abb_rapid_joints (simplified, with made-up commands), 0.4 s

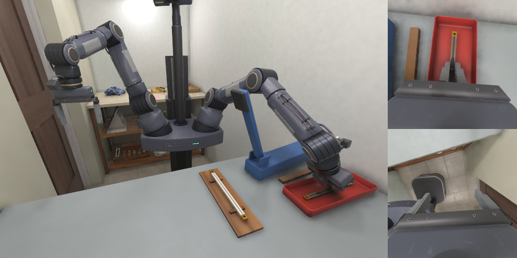R joints 18 -4 -2 102 -19 76 -16, 330 -394 216, 0 0 -100, 0 -100 0, 110. L joints 6 62 -14 51 -47 69 -74, 614 456 23, -9 58 -81, 99 16 0, 13. Torso joints 447. Base. Camera 990 -87 445, -90 15 -41, 17 99 -1
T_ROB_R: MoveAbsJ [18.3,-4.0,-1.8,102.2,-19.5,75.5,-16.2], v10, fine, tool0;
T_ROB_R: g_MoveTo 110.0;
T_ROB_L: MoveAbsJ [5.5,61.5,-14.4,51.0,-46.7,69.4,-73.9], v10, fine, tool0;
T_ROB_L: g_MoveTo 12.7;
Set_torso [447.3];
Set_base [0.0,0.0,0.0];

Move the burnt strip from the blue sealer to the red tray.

T_ROB_L: MoveAbsJ [5.5,61.6,-14.4,51.0,-46.7,69.5,-73.9], v10, fine, tool0;
T_ROB_L: g_MoveTo 33.7;
Set_base [0.1,-0.1,0.0];
